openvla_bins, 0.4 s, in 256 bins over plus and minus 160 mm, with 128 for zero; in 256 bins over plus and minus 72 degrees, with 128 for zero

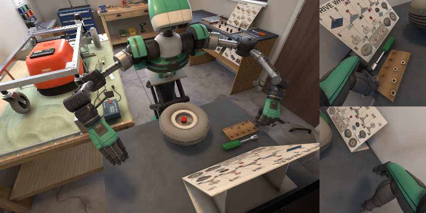R -166 160 571, 7 72 69, 73 43 -53, 95, tips 15 -8 124, 21 102 126, 4 102 125, -12 103 122, -27 100 104. L 507 85 781, -14 71 69, 31 -63 71, 6, tips 15 -31 125, 15 -62 125, 7 -43 72, -9 -40 65, -21 -39 59. Base. Camera 690, -7 -72 -69

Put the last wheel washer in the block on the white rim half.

128 128 128 128 128 128 253 128 128 128 128 128 128 128 128 128 128 128 128 128 128 128 85 112 115 126 110 111 11 128 128 128 128 128 128 128 128 128 128 128 128 128 128 128 128 128 128
